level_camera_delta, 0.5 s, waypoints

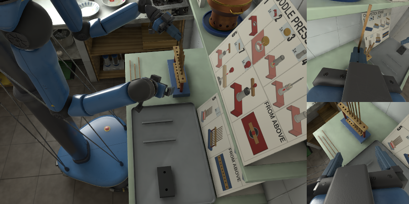R 16 741 580, 32 70 63, 89 -1 -45, 94. L 104 700 830, 72 35 -60, -64 0 -77, 4. Base. Camera 978, -2 83 56, 100 2 0

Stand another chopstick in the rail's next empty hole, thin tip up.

R500500500 L500567500500500500496 B500500500
